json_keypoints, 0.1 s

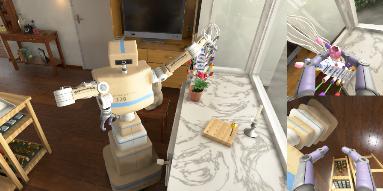R 245 -207 236, -15 -5 -99, 62 -78 -5, 36, tips 0 -27 146, 0 26 147. L -124 909 469, -41 76 -50, 87 16 -47, 26, tips 0 22 146, 0 -21 146. Base. Camera 1205 -324 1110, -77 30 -56, 38 92 -2
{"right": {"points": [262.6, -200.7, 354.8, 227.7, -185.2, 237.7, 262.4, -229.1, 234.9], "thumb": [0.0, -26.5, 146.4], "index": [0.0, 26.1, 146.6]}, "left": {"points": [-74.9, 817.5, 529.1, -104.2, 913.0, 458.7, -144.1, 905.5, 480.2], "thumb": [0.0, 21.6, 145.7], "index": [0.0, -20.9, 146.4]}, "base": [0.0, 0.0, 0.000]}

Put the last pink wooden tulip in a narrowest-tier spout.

{"right": {"points": [262.5, -200.4, 354.9, 227.6, -185.0, 237.7, 262.2, -228.7, 235.0], "thumb": [0.0, -27.0, 146.3], "index": [0.0, 26.0, 146.7]}, "left": {"points": [-82.4, 816.6, 515.3, -118.2, 910.8, 448.4, -145.1, 905.8, 462.9], "thumb": [0.0, 10.3, 141.8], "index": [0.0, -6.6, 141.7]}}
